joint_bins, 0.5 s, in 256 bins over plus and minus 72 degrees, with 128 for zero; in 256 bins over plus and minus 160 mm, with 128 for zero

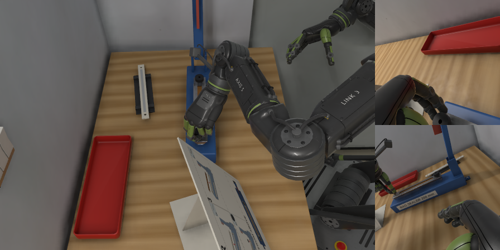R joints 2 15 -33 135 43 -68 54, 276 78 132, -34 81 -47, 94 34 -10, 96, tips 15 -12 123, 21 106 124, 4 106 125, -13 107 122, -28 104 102. L joints 48 75 -56 114 46 -106 118, 391 469 100, 0 0 -100, -7 -100 0, 19, tips 15 -27 124, 25 -61 126, 6 -61 125, -10 -42 56, -22 -42 51. Torso joints 433. Base. Camera 25 915 839, 42 -47 -78, -78 -63 -5

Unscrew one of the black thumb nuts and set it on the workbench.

128 128 128 128 128 128 128 255 128 128 128 128 128 128 128 128 128 128 128 128 128 128 128 130 126 127 121 121 148 99 11 128 128 128 128 128 128 128 128 128 128 128 128 128 128 128 128 128 128 128
